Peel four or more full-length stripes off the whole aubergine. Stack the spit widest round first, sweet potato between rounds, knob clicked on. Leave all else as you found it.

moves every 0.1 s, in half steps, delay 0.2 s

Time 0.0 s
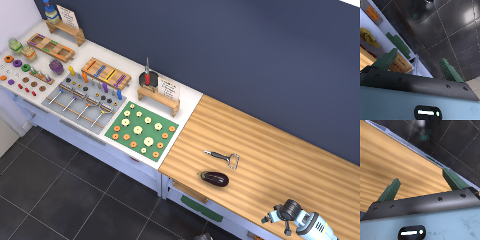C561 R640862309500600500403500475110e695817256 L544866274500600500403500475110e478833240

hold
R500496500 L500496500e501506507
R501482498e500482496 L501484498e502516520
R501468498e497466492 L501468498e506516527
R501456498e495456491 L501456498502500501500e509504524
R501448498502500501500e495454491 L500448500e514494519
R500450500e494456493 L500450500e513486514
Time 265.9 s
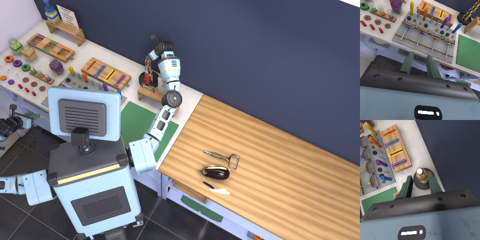C561 R473831547452579539563500578052e509820456 L319839441525564573595500469034e269824336

R539478471
R523486482
R513494490
hold
hold
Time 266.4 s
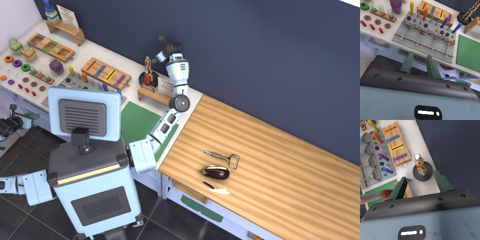C561 R483826540452579538563500578070e517819451 L319839441524564573595500469034e268824336

R500500500
hold
hold
hold
hold
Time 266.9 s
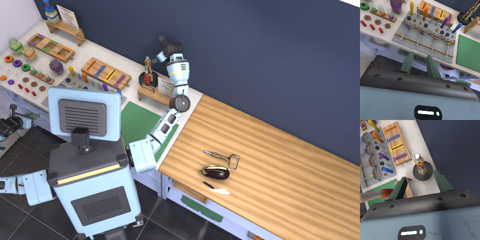C561 R483826539452579538563500578070e517819451 L319839441524564573595500469034e269824336

hold
hold
hold
hold
hold
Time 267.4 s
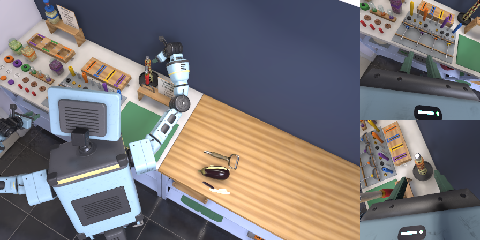C561 R483826539452579538563500578070e517819451 L319839441524564573595500469034e269824336

done
